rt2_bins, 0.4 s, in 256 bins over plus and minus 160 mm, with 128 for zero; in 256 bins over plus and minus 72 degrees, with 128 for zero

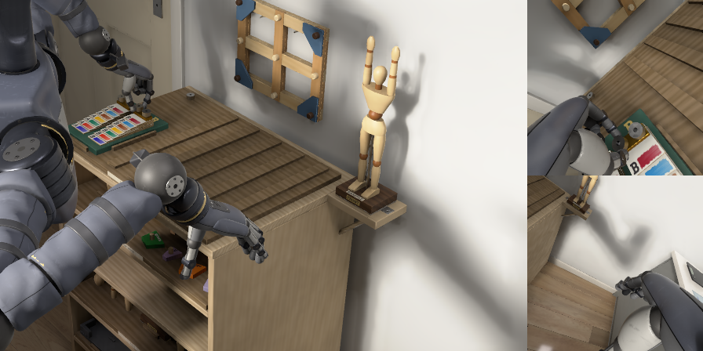R 341 -359 257, 0 0 -100, 94 34 0, 96, tips 15 -12 123, 21 106 124, 4 106 125, -13 107 122, -28 104 102. L 309 545 77, 0 0 -100, -92 -39 0, 7, tips 15 -30 124, 16 -61 125, 7 -44 68, -10 -40 60, -21 -40 55. Base. Camera 126 -1454 1109, 21 82 -53, 97 -23 4

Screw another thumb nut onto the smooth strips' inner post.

0 128 128 128 128 128 128 0 128 128 128 128 128 128 128 128 128 128 128 128 128 128 128 127 128 127 128 128 61 255 128 128 128 128 128 128 128 128 126 128 128 127 127 128 126 128 128 128
